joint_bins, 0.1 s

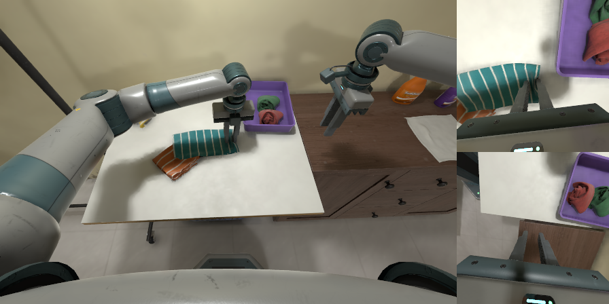R joints 86 56 -88 116 88 -90 -33, 538 -308 967, -1 0 -100, 100 3 -1, 29. L joints 68 12 -81 89 68 -96 83, 590 -10 843, -1 5 -100, 14 -99 -5, 20. Torso joints 732. Base. Head 0 56. Camera 127 -2 1445, 56 0 -83, 0 -100 0

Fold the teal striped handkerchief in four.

128 128 128 128 128 128 128 57 128 129 128 129 128 128 128 20 128 128 128 128 128 128
